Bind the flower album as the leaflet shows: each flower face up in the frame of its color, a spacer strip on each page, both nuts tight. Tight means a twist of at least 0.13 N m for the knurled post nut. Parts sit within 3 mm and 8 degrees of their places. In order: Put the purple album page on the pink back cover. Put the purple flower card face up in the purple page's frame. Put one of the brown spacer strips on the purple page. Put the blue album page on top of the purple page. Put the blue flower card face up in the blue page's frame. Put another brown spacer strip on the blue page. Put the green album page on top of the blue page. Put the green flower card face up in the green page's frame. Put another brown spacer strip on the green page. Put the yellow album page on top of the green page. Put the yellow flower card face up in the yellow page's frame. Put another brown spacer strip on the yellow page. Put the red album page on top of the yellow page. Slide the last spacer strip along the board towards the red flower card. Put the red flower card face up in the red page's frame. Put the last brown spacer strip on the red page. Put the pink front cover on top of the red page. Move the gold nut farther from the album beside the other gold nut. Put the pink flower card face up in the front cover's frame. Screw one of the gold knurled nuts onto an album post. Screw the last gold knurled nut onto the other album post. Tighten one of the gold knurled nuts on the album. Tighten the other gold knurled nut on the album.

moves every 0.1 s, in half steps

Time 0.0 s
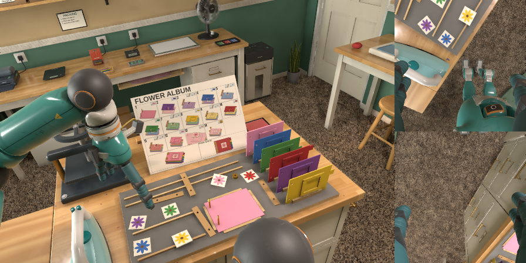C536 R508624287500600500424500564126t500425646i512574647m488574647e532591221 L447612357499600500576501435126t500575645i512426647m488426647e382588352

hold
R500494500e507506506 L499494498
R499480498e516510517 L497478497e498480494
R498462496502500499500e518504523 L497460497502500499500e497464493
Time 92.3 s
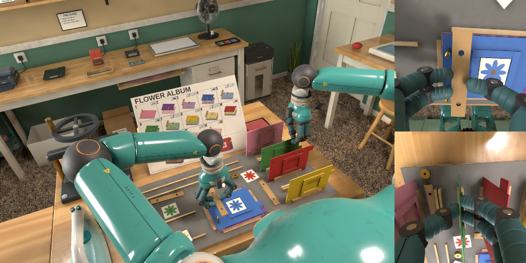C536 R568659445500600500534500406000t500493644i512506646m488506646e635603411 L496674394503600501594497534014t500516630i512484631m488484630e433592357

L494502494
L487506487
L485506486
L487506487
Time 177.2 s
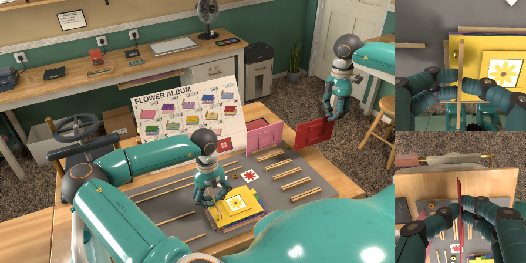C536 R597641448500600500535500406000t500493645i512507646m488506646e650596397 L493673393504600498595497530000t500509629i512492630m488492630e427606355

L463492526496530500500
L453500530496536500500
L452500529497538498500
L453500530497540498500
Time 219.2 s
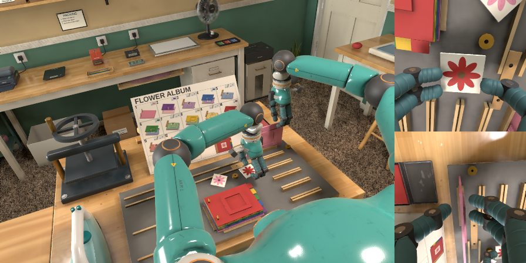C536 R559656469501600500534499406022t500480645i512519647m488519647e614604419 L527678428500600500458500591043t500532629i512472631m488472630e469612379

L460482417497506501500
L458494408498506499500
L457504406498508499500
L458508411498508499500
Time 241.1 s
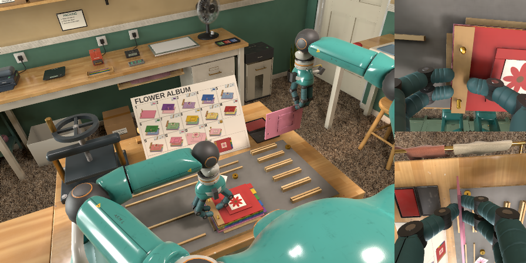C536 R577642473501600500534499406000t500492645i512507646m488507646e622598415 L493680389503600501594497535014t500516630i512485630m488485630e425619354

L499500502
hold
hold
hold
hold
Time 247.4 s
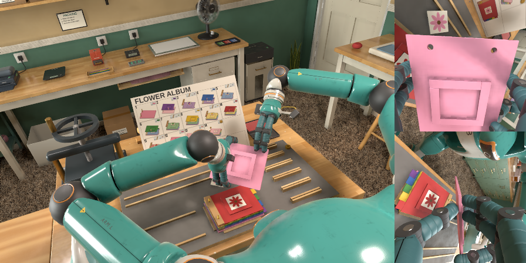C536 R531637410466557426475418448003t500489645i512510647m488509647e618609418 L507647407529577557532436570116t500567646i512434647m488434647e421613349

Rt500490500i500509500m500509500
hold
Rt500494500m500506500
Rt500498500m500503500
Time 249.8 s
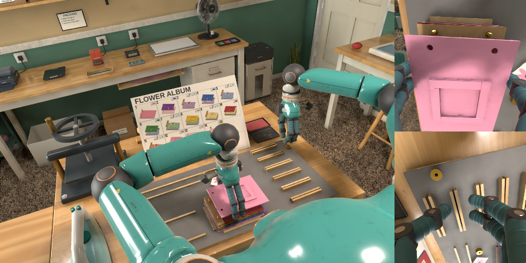C536 R565668458495599486523487404022t500480645i512519647m488519647e623609417 L505672395500600499466501594116t500567646i512434647m488434647e436618364

R534540547527478491500
R526532537521482492500 L500500500
R518522525515488495500
R510510513508494498500
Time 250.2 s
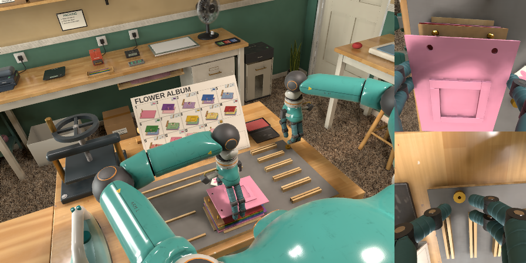C536 R570674465501600499534499406022t500480645i512519647m488519647e625611416 L505672395500600499466501594116t500567646i512434647m488434647e437618365

hold
R500500500
hold
hold
L495502497501500498500
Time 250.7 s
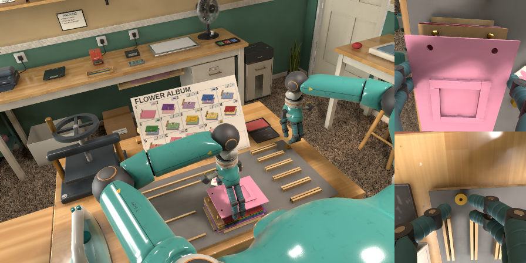C536 R570674466501600500534499406022t500480645i512519647m488519647e626611416 L505672395500600499466501594116t500567646i512434647m488434647e437618365

L489504495503500495500
L484506495503500495500
L486506496502500497500
L492504498502500497500
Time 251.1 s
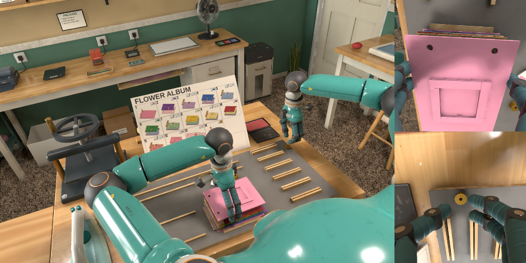C536 R570674466501600500534499406022t500480645i512519647m488519647e626611416 L502673394503600501466500594116t500567646i512434647m488434647e433619362

L497502498
L498502499
L500504500
L500508500
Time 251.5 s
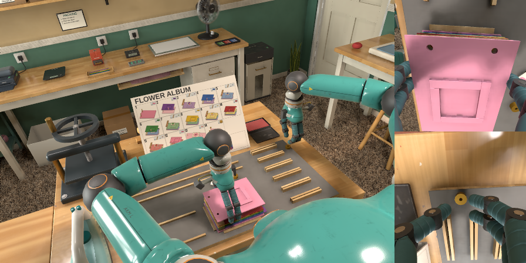C536 R570674466501600500534499406022t500480645i512519647m488519647e626611416 L502674394504600502466500594116t500567646i512434647m488434647e432620361

L500508500
L500508500
L500508500
L500512500
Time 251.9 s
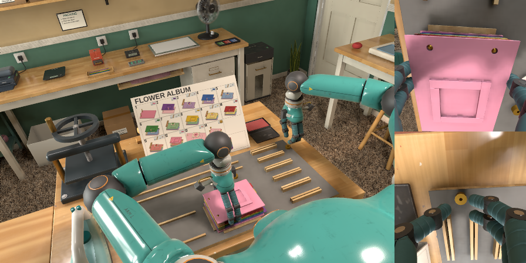C536 R570674466501600500534499406022t500480645i512519647m488519647e626611416 L502676394504600502466500594116t500567646i512434647m488434647e432621361

L500514500
hold
L500502500
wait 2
Rt500496500i500504500m500504500 Lt500496501i500504501m500503501
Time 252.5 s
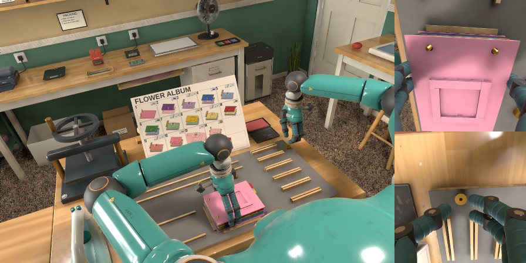C536 R570674466501600500534499406022t500480645i512519647m488519647e626611416 L502678394504600502466500594116t500567646i512434647m488434647e432622360

Lt500501500i500500501m500500501
Lt500501500i500498500m500498500
Ri500502500 Lt500503500i500497500m500497500
Lt500503500i500496500m500496500
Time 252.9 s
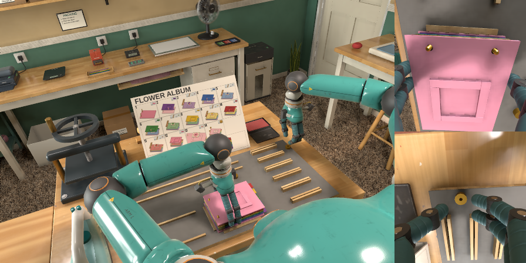C536 R570674466501600500534499406029t500476645i512522647m488523647e626611416 L502678394504600502466500594120t500569646i512432647m488432647e432622360

Lt500505500i500495500m500496500
Lm500497500
hold
R500504500 L500492500
R500512500 L500478500
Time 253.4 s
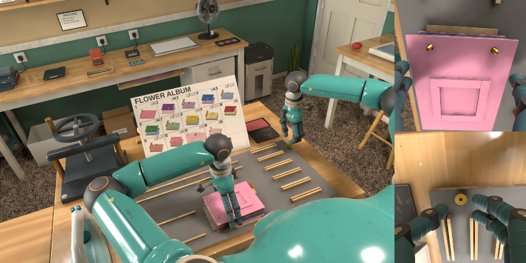C536 R570674466501600500534499406030t500476645i512523647m488523647e626611416 L502677394504600502466500594126t500574646i512427647m488427647e432622361

R498524499 L500466500
R497534501 L500464500
R497536501 L500472500
R500528500 L500486500
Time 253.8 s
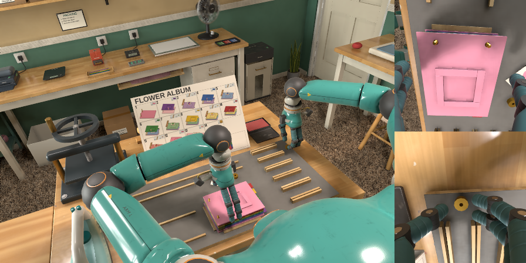C536 R570681466501600499534499406030t500476645i512523647m488523647e625614416 L501670394504600502466500594126t500574646i512427647m488427647e432618361

R500518500502500501500
R500510500
R500506500
hold
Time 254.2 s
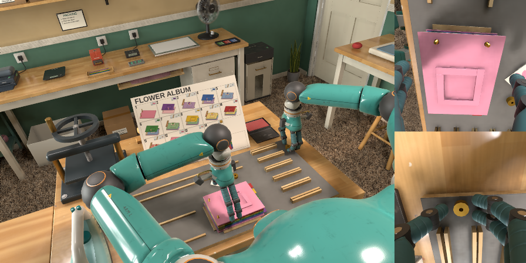C536 R570684466500600500534500406030t500476645i512523647m488523647e625615416 L502670394504600502466500594126t500574646i512427647m488427647e432618361

hold
hold
Rt500508500i500494500m500495500 L499490506500504500500t500492500i500508500m500507500
R500502500t500510500 L498482515502508501500t500488500i500511500m500511500
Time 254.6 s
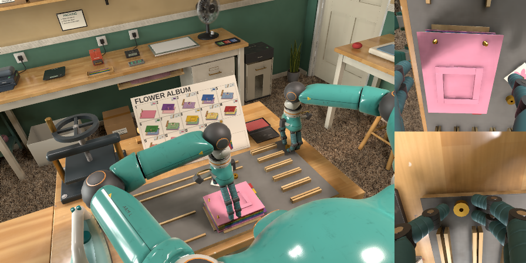C536 R570684466500600500534500406024t500479645i512521647m488521647e625616416 L501668395504600502468500595121t500570646i512432647m488432647e432617361

Rt500505500m500495500 L496480533502518504500t500489499i500510499m500510499
Rt500504500i500494500m500495500 L495486551504528505500t500492499i500510499m500510499
Rm500495500 L493494561506534506500t500494499i500510499m500510499
Rt500506498i500495498m500496498 L492498566507536507500t500494500i500512500m500512500
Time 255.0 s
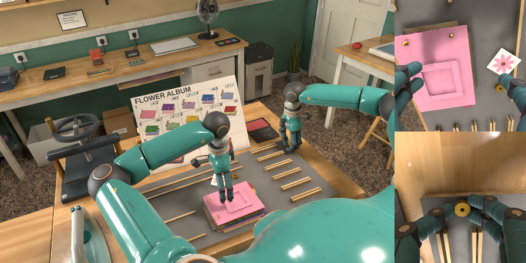C536 R570684465500600500534500406016t500484646i512517647m488516647e625616416 L500666404501600504485496599099t500560645i512444646m488443647e436615364

Rt500511495i500491496m500492496 L491500567507538507500t500494500i500512500m500512500
Rt500514494i500489496m500490496 L493500569506538509500t500493500i500513495m500513495
Rt500512495i500493497 L494500567506538509500t500492500i500512491m500512491
Rt500512495i500493497m500489496 L493504564505536508500t500492500i500507493m500507493
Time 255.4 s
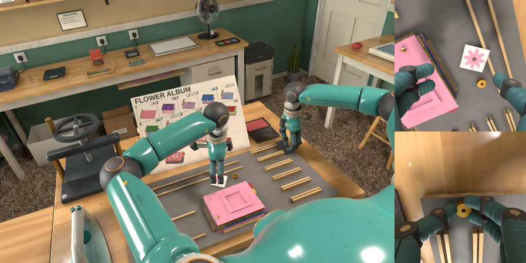C536 R570684466500600500534500406010t500487644i512513645m488516646e625616416 L498666420497600508517492598072t500550645i512462640m488462640e442614368

Ri500494498 L493520554506530506500t500491497i500504493m500504493
Rt500510496 L494536541504522505500t500491494i500504494m500504494
L498546522502512504500t500491490
L499542509502506501500t500495493
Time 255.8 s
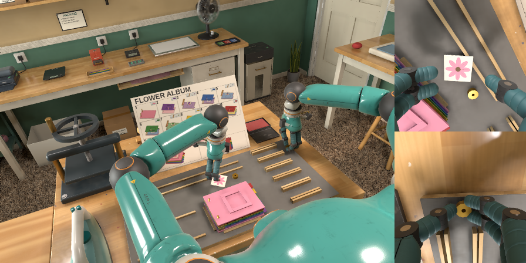C536 R570684466500600500534500406010t500487644i512513645m488516646e625616416 L498674428495599511531491595055t500539638i512466634m488466634e446617370

L500526500t500496494
Lt500497496
Rt500509496i500495498m500490496 Lt500498500i500501499m500501499
Lt500498502i500503499m500503499
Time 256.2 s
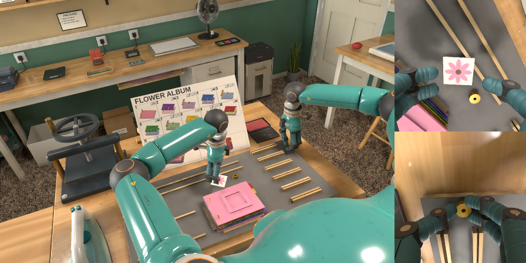C536 R570684466500600500534500406010t500487644i512513645m488516646e625616416 L497676428496599511531491595051t500535633i512467633m488467633e445618370

Lt500500499i500499500m500499500
L500502500500506500500i500499500m500499500
L502502501501514503500t500500497
L503500499500524504500
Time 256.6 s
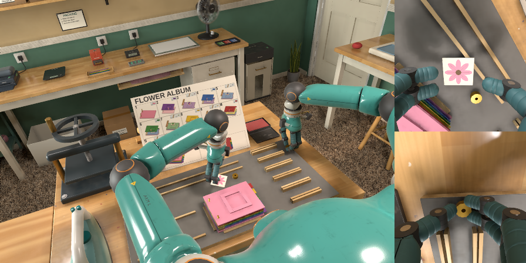C536 R570684466500600500534500406010t500487644i512513645m488516646e625616416 L498676428495599511538491592051t500535632i512467633m488467633e445618370

L503498499500532504500
L501500498500538504500
L501500498498538503500
L501500498497538505500
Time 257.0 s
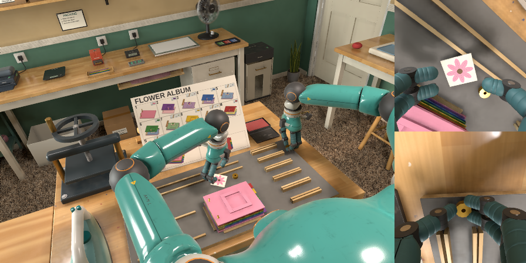C536 R570684466500600500534500406010t500487644i512513645m488516646e625616416 L498676427496599512559493580051t500534632i512467633m488467633e445618370

L503500499499538506500
L503502499499538506500
L501502498500538504500
L501500498500538504500
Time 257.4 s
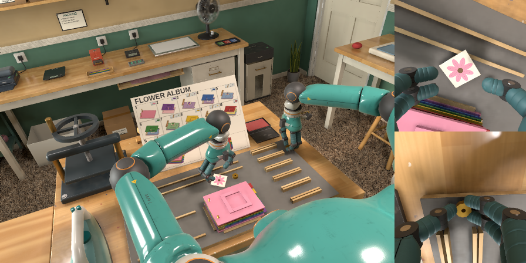C536 R570684466500600500534500406010t500487644i512513645m488516646e625616416 L498676427495599512582497558051t500534632i512467633m488467633e446617370

L501500498499538506500
L503500499497538505500
L503500499497538505500
L501500498500538504500
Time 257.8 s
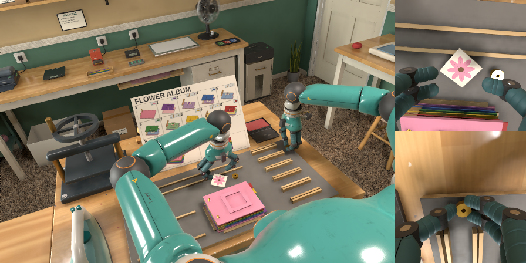C536 R570684466500600500534500406010t500487644i512513645m488516646e625616416 L499676427494599512594501535051t500534632i512467633m488467633e446616371

L501500498500538504500
L501500498499538506500
L503500499499538506500
L503502499499538506500
